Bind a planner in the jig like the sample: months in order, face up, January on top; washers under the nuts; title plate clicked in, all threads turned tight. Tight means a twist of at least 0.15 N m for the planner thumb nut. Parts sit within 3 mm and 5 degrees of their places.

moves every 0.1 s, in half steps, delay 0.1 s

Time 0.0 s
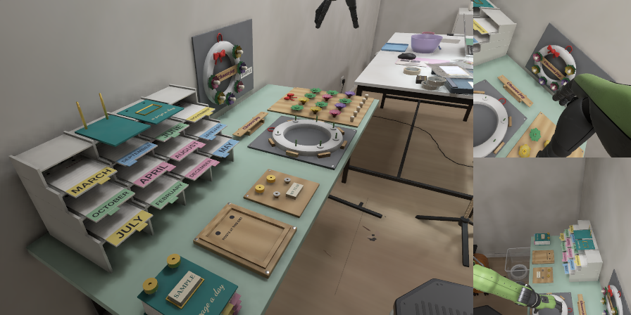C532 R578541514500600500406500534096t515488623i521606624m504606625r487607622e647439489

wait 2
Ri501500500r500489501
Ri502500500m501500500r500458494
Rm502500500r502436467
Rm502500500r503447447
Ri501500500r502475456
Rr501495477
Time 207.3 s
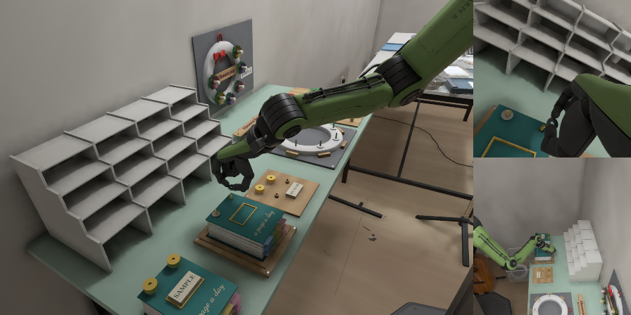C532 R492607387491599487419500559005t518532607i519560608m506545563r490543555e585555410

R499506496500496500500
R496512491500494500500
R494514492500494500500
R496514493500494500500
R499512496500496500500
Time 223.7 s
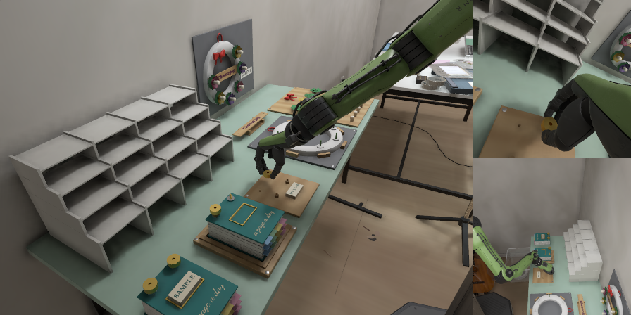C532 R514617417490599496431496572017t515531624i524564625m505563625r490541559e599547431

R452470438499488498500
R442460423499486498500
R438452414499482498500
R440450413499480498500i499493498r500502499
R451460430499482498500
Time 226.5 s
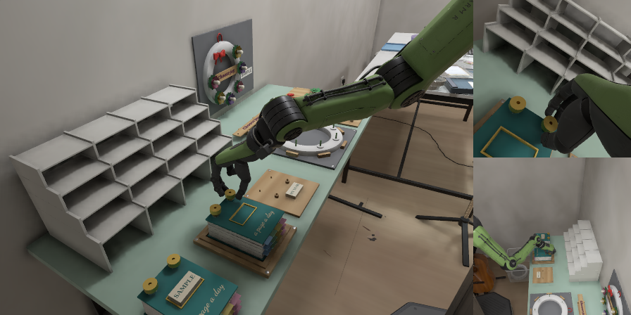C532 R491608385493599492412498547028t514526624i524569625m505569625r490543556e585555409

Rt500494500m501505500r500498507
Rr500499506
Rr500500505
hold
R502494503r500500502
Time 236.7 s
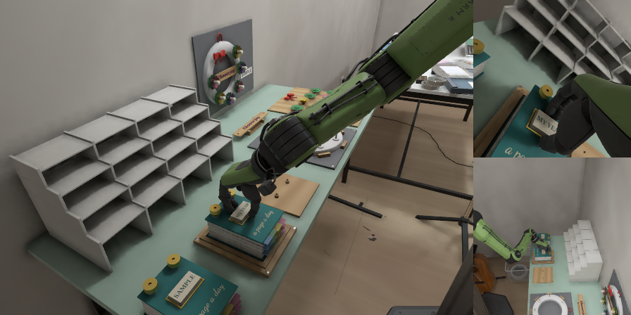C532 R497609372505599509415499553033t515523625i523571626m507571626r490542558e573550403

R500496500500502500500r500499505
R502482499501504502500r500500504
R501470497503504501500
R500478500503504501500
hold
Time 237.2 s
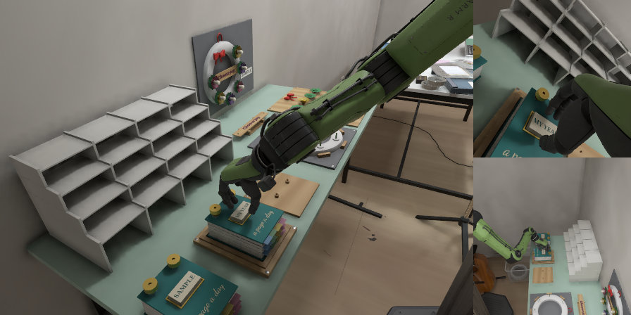C532 R498605372504599510417498555033t515523625i523571626m507571626r490540565e572550403

hold
hold
Rt500506500i500494500m500494500
hold
Ri500493500m500494500
Rt500505500i500493500m500494500
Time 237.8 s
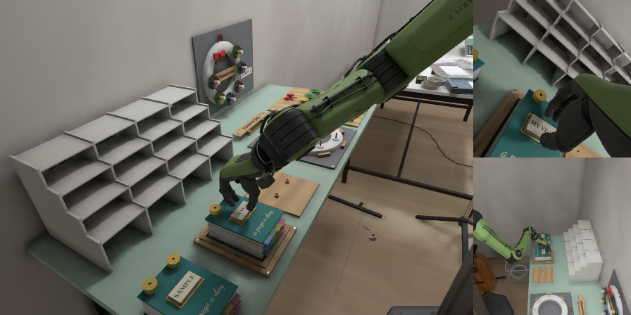C532 R497604372504599510417498556021t515529625i524564626m507565626r490540566e572550403

Rt500504500i500493500m500494500
Rt500504500i500493500m500494500
Rt500505500i500493500m500494500
Rt500505500i500493500m500494500
Rt500505500i500493500m500494500
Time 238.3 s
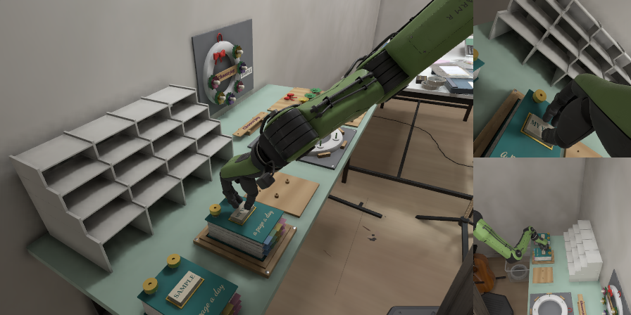C532 R497604372504599510417498556006t515535625i524555626m507556626r490540566e572550403

Rt500505500m500494500
R504504499496502505500t500505500
R508510502489504512500t500506499
R509514503488502511500t502515494i498494497m499493496r500500499
R506514501492500506500t503524489i497490495m498488493r500500498
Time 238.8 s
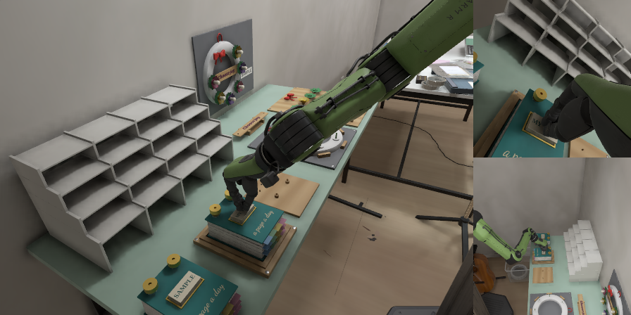C532 R499606373499600504418496557000t515541624i523549625m507551626r490540566e575549407

R500512500t503522490r500500497
R499516503499498498500t506534481i496485492m499484490r500500497
R500522507t510547464i493478485m501479484r500500497
R499526510501498497500t512550457i493475482m500477481r500500497
R499530510501498497500m498476480r500500497
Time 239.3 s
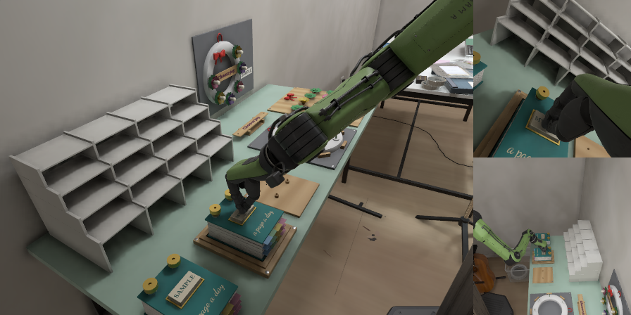C532 R498607372497600502417496556000t514548621i522545623m505547623r490541561e575549407

R504532509499498496500t510545460i493477484r500501497
R506532508t511545461r500501497
Rt510542466i493479487m498478484
Rt509540469i494481488m498479485r500501498
Rt509539471i494482489m498480486r500501499
Rt508538473i494483490m498481487
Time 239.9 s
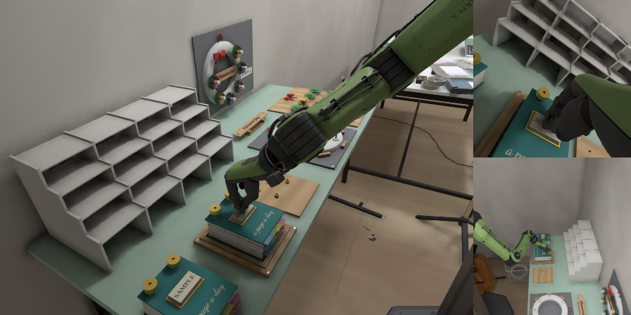C532 R498607372496600501417496555000t515548621i522544623m505547623r490542557e575549407

Rt508538472i494482489
R504514507502504496500t508537473i494483490
R502492503505508497500t506534477i496485492m498483489r500501499
R499472503506510498500t504528482i496487494m498486492r500501498
R500454500504510502500t502521487i498490495m498490494
R504464499t501514492i500494497m498494497r500501498
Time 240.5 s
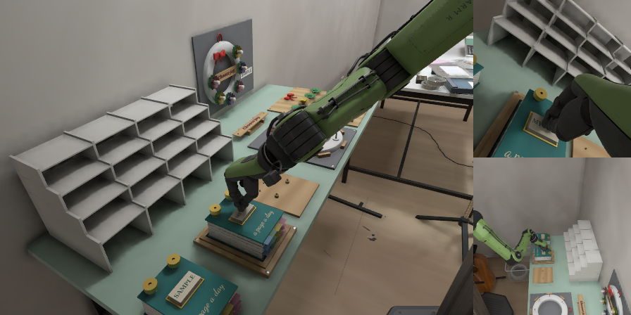C532 R498602372497600504420495560000t515548621i524547624m507547624r490543555e574548407

Rt501517489i499492497m496493496r500501498
R498498501502500499500t499509494i499498500m496496499
R497500499t500498499i500502501m501501501r499501498
Rt499488504i501505501m501506503r499501499
Rt499491503i501506502r500500502
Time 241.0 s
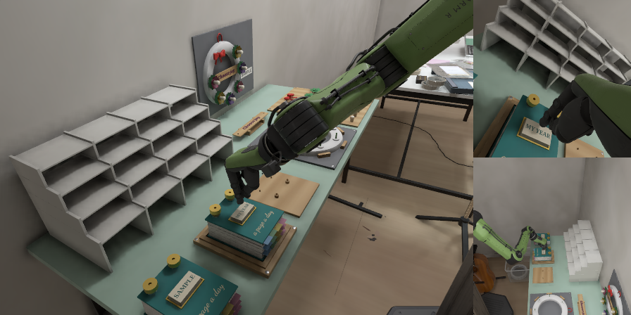C532 R498600372497600505421494561000t515551618i526547625m504546623r489544553e573548407

Rt499491503i503511503m500504502r500500502
Rt497472507i502526504m499498493r500499503
Rt495457507i499542502m500493473r500498505
Rt495451504i494546498m502496458r500499506
Rt500459498i491537495m501501463r500499507
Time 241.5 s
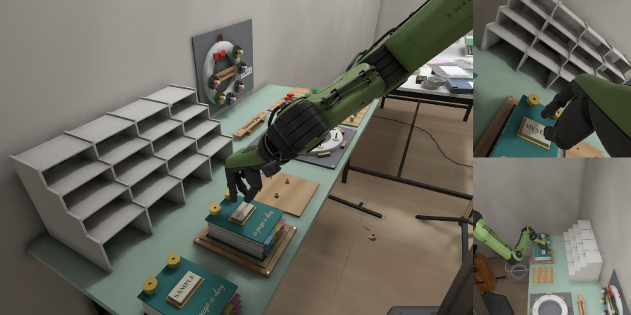C532 R499600372497600505421494561022t512521625i527577630m506540607r490542558e573548407

Rt503475497i493521495m500504480r500499506
Rt503488498i496510497
Rt502494499i497504498m500501496r500499503
Rt501498500
hold
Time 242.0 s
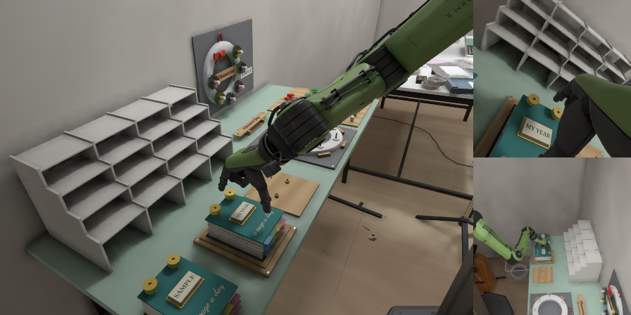C532 R499600372497600505421494561072t514487623i518605624m505544576r490541565e573548407

Ri499500500
Ri499500500
Ri498499500m501499499
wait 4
Rt500511502i500488502
Rt500517502i500482502
Rt500516501i500483501
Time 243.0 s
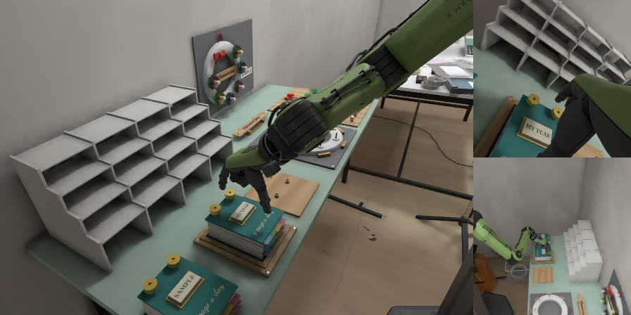C532 R499600372497600505421494561064t515492624i515599625m506544574r490541566e573548407

Rt500512500i500487500
Rt500510500i500488500
Rt500514500i500487500
Rt500513500i500488500
Rt500510500i500495500
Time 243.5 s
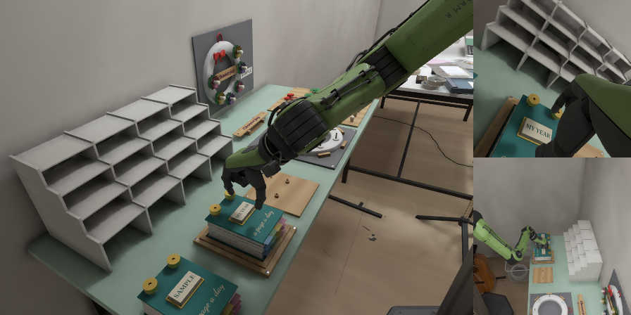C532 R499600372497600505421494561031t515514625i515576625m506544574r490541566e573548407

Rt501500500
Rt501513497i502483496m500500499r500500499
Rt500503500i500498500m500500501r501500500
Rt501515497i502487497m500500499r500500499
R496500498502494499500t500497501i499507502m499500500r500499500
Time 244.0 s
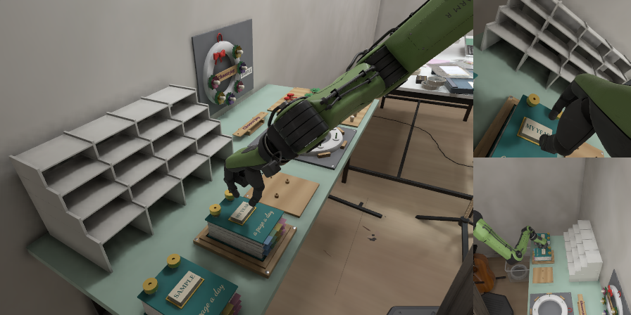C532 R499600372497600505421494561013t515526624i516565624m507543574r490541565e573548407

R487498492510476493500i499505501m499500500r500500501
R476494485518458488500m500500501r500500501
R466494484523446487500
R461498488524444489500
R463502496522456493500
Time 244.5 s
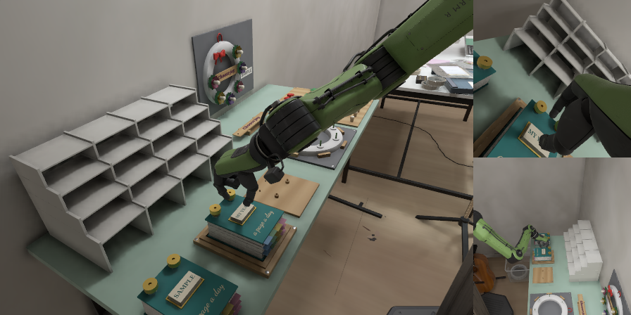C532 R493599370501598519405495531018t515523624i515570625m506543574r490540566e570548404

R467508501514470496500
R470512506511480498500
R474514508508484497500
R481518508504488499500
R489524505502490499500
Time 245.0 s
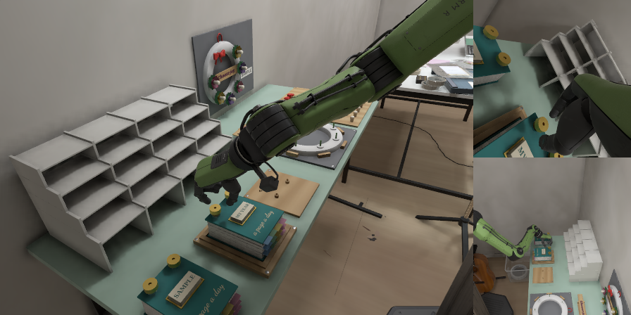C532 R484602371499595531400497506018t515523624i515570625m506543574r490540566e567548401

R495528503499494498500
R498526501499496498500
R500514500
hold
hold
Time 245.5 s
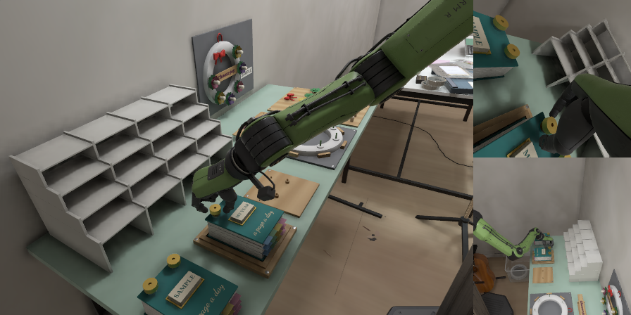C532 R483608372499595531400498501018t515523624i515570625m506543574r490540566e568549399

Rt500502500i500499500
Rt500506500i500495500
hold
Ri500495500
Ri500495500
Rt499499500i500495500
Rt500503499i501497499
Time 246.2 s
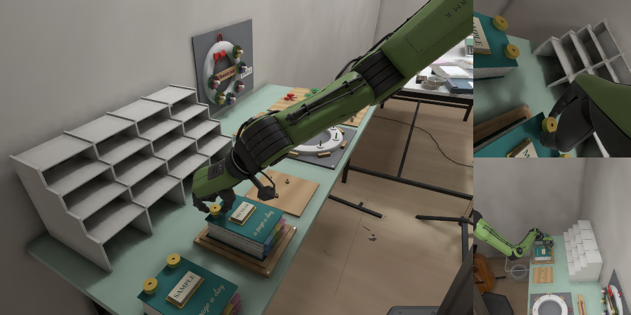C532 R483608372499595531400498502012t515527625i515564626m506543574r490540566e568549399

Rt500508498i501493498m500500498r500500498
Rt501514496i502489496m500500497r500500497
R501498502491514504500
R501498504479536509500t501513497i502488497m500500497r500500497
R500496507468556514500m500500497r500500497
R501496509461570517500m500500497
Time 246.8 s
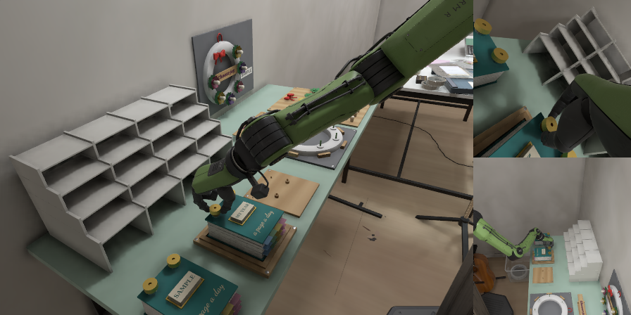C532 R483608372499599517404494527009t515529624i516563625m507544570r490540562e568548400

R503498508462578516500i501488496m500500497r500500497
R503498505467584512500
R502498503474588505500t502513496m500500497r500501497
R502498503481592501500
R503498501486592497500t503513496m500500497r500501498
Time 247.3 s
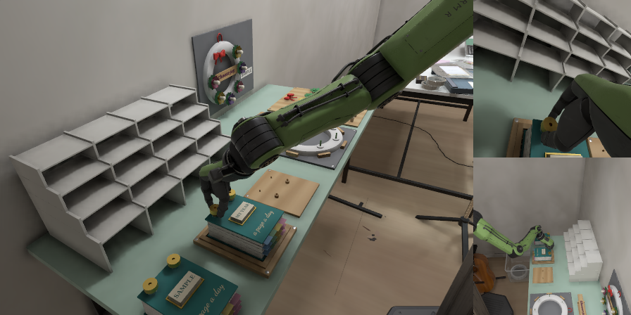C532 R483608373492599492454503589009t515529624i515563625m507544566r490541558e563549391

R503496501491590497500
R502496499494580499500i502489497m500501498r500501498
R502498499497566499500
R502498499500540500500
R500498500500516500500
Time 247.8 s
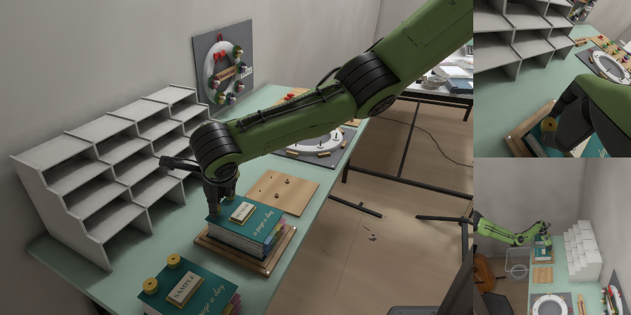C532 R483608373489599494518508598010t515529624i516563625m507545564r490542556e553544375

R500498500
hold
Rt502512497i501490497m500500499r500501500
R500498500500494500500t501506499i500495499
R500498500500486500500t500499500i500501500m500500501r500499500
R500498500501458502500t500498500i500502500m500500501r500499500
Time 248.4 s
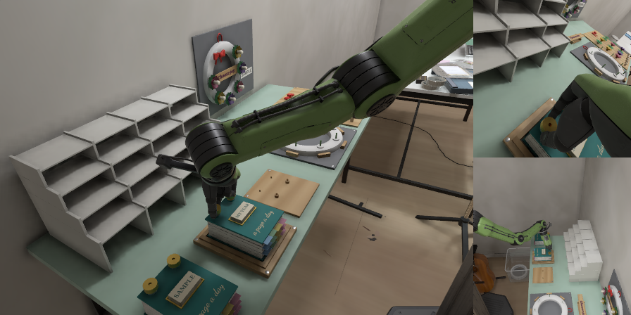C532 R483608373489599494517508598011t516528624i516563625m507545563r490543555e554545376

R500498500503424501500t500497500i501503500
R500500500507404503500t500497500i501503500
R499502498511400505500i500502500
R498502497517402501500i499502500m500499503r500499503
R496502493524402496500m500500506r500499505
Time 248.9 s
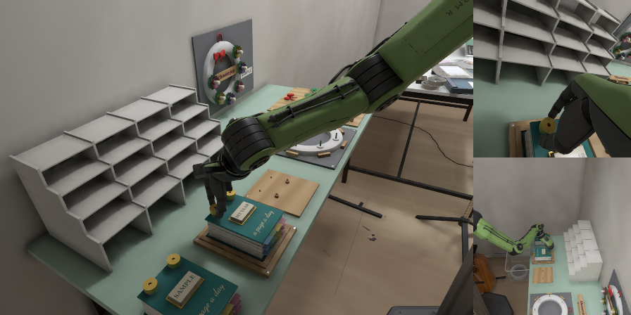C532 R483607373492600494443501582016t516525624i516567625m507545564r490542556e566549396

R496502491534406489500r500498506
R497502492541412482500m500500506r500499506
R499502491541424482500m500500502r500499505
R500504493534440487500m499500502r500500504
R501502494522462493500m499500502
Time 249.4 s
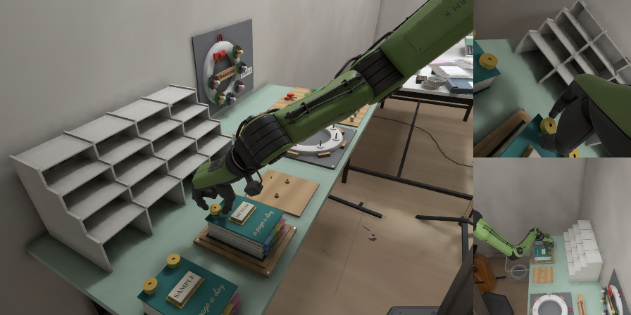C532 R483608372499597525401496514017t515524624i515568625m507544571r490540564e568549400

Rm500499503
R502500499502498499500m500500502
hold
Rt500502500i500498500m500500501
Rt500505500i500495500
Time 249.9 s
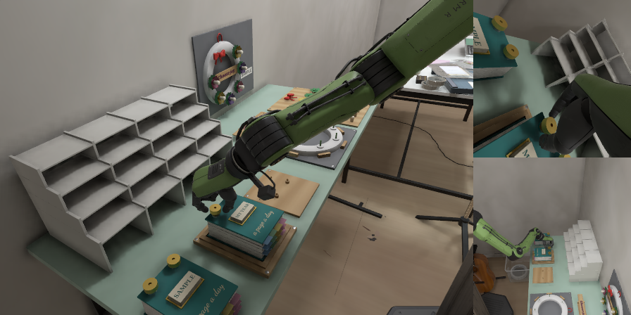C532 R483608372499595531400498502016t516525624i515568625m506544574r490540566e568549400

R500500500
Rt500505500i500495500
Rt499500500i500499500
Rt500505499i501495499m500500499
Rt500510497i501490497m500500497r500500497
Rt501513496i502487496
Rm500500497r500500497
R501500502492514503500t501513496i502487496m500500497r500500497
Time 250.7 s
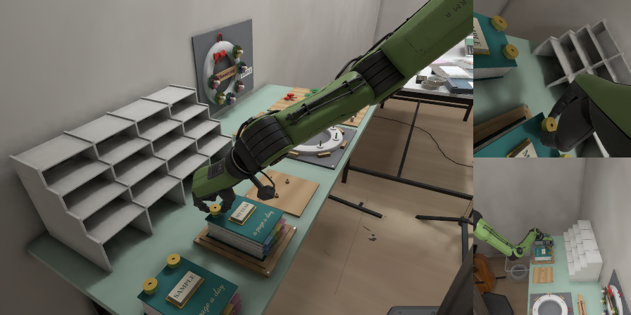C532 R483608372499595531400498502009t516529624i516563625m506543572r490540563e568549400

R501498504479534509500t501513497m500500497
R500498507468554514500m500500497r500500497
R501498509461570517500m500500497r500501497
R503498508462580516500
R503498505466586511500m500500497r500501497
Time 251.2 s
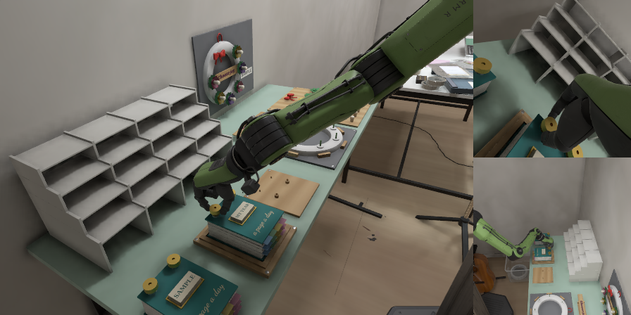C532 R483608373496600506412494547009t515529624i516563625m507544567r490541559e567549399

R502498503474588505500
R502498503481590501500m500500497r500501498
R503498501486592497500
R503498501491592497500
R502498499494580499500t503514496m500501499r500501500
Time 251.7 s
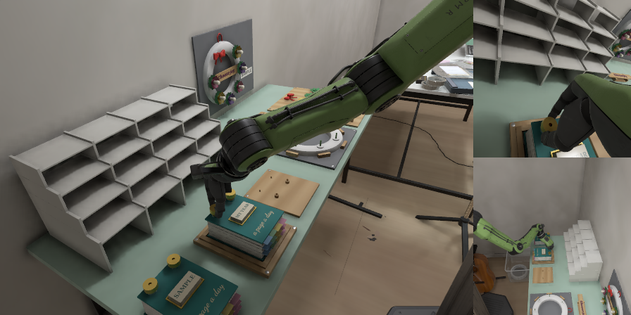C532 R483608373491599492479506597009t514529624i516563625m507544564r490542556e558547383

R502498499497564499500
R502498499500540500500
R502498499500516500500
hold
R500498500
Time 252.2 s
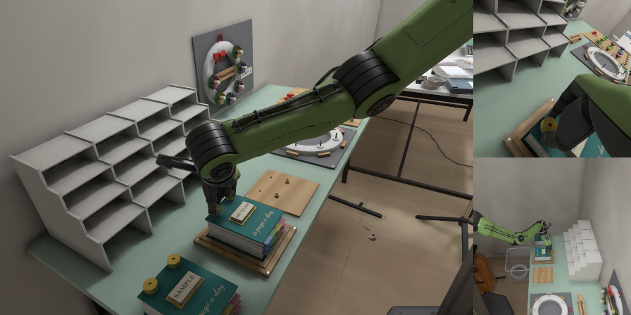C532 R483608373488599494520508598010t515529625i516563625m507545563r490543556e553544375

Rt503512497i501489497
R500498500500494500500t501506499i500495499
R500498500500486500500t500499500i500501500
R500498500501458502500t499498500i500502500
R500500500503424501500t499497500i500503500
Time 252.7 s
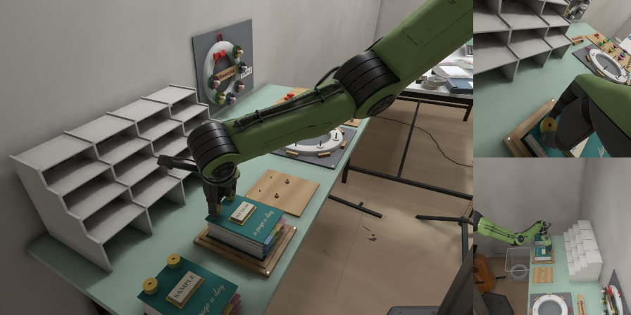C532 R483608373489599494510508599012t515527625i516564625m507545563r490543556e556546379

R500500500507406503500t500497500i501503500
R499500498511400505500
R498500497517400501500i500502500m500499505r500498504
R497502495526402495500i499501500m500498507r500499505
R494502492534408489500i499501500m500499509r500499505
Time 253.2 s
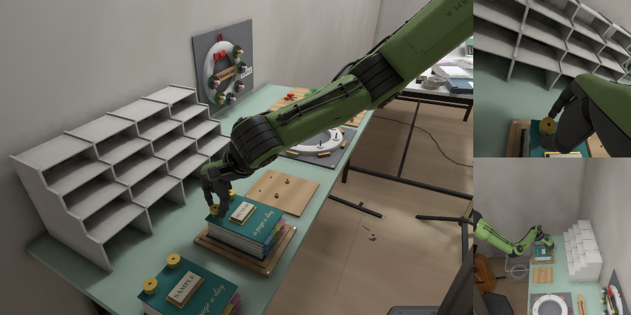C532 R483607373494600498428497570016t515524625i516568625m507544565r490542558e567549398

R496502491539412483500r500499506
R499504491539424483500m500501504
R502504492534438487500t500501500r500499504
R501502494522462490500m500500502
R501502497509486496500
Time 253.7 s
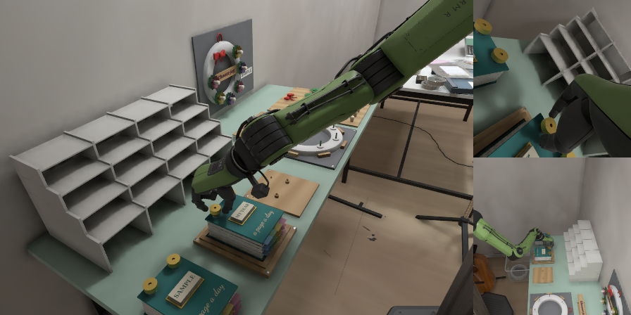C532 R483608372499595530400498503016t515525625i515569625m507543573r490540566e568549400

hold
hold
Rt500503500i500498500
Rt500506500i500495500
Rt500506500
Rt500501500i500495500
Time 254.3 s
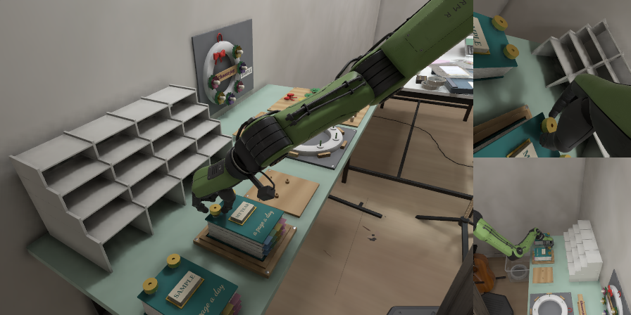C532 R483608372499595531400498502011t515528625i516565626m507543574r490540566e568549400

Rt500503499i500499500
Rt500508498i500494499m499500499
Rt500513497i501490497m500500497r500500497
Rt501516496i502487496
Rm500500497r500500497
R499498503492514503500t501516495i502487496m500500497r500500497
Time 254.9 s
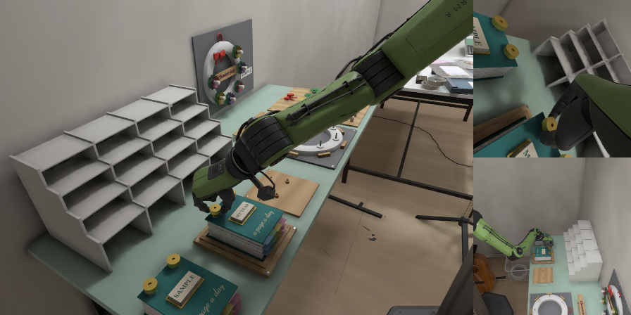C532 R483608372499595531400498502009t515529625i516563625m507543571r490540563e568549400

R501498504479534509500m500500497
R500498507468554514500m500500497r500500497
R501496509461570517500
R503496508462580516500t502515496m500500497r500501497
R502498506466584511500
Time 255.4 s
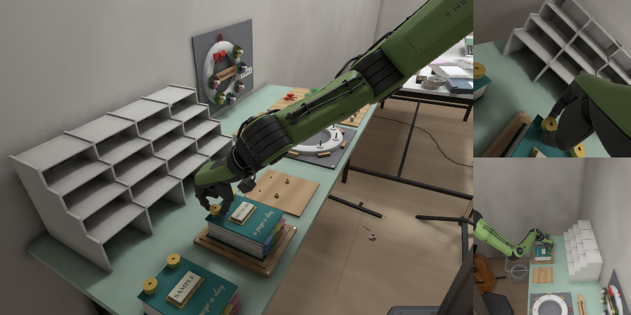C532 R483608373496600503416495554009t514530625i516563625m507543567r490541559e568549399

R502498503474588505500
R504498502481590501500m500500497r500501498
R503498501486592497500
R503498501491592497500
R502498499494582499500t503516496m500501499r500501499
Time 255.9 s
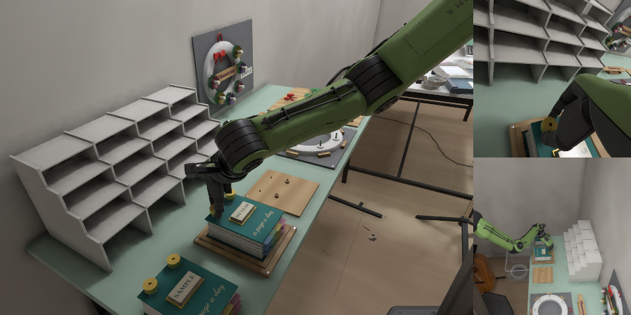C532 R483608373490599492495507600009t514529625i515563625m507543563r490542556e558547383

R502498499497564499500
R502498499500540500500
R500498500500516500500
R500498500
hold
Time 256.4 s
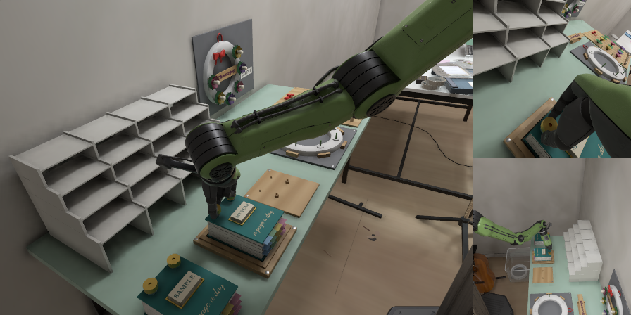C532 R483608373488599494519508598010t514529625i515563625m507544563r490543556e553544375

Rt503514496i501489497m500501500
R500498500500494500500t501507499i500495499
R500498500500486500500t500499500i500501500m500499500
R501498502500458500500t499498500i500502500m500499500
R500498500503424501500t499497500i500503500
R500500500507406503500t499497500i500504500
